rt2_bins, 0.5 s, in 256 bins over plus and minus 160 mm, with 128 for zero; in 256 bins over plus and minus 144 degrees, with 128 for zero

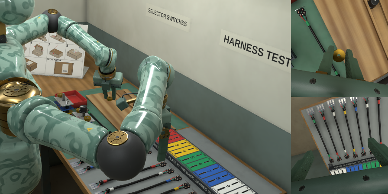R 381 -321 234, 0 0 -100, 0 100 0, 110. L 508 221 128, 24 28 -93, 79 -62 1, 23. Base. Camera -77 -1044 764, 47 78 -41, 87 -49 6

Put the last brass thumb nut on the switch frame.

0 128 128 128 128 128 128 0 45 154 155 128 128 162 212 128 128 128
